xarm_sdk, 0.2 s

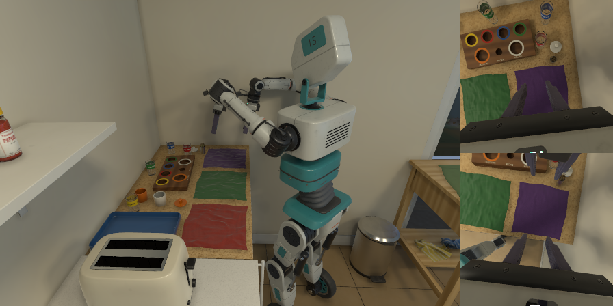R 466 20 192, 16 17 -97, 74 -67 0, 50. L 584 153 194, 15 17 -97, 74 -67 0, 50. Base. Camera -537 931 729, 70 -55 -45, -63 -78 -3
right.set_servo_cartesian([466.5, 19.5, 192.4, 179.7, -13.2, 48.0])
right.set_gripper_position(334)
left.set_servo_cartesian([584.2, 152.7, 193.5, 179.9, -13.1, 47.8])
left.set_gripper_position(332)
base.move(0.0, 0.0, 0.0)

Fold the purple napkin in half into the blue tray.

right.set_servo_cartesian([472.9, 22.2, 160.8, 179.8, -16.0, 47.0])
left.set_servo_cartesian([593.2, 153.2, 161.8, 180.0, -16.1, 46.9])
base.move(0.1, 0.0, 0.0)
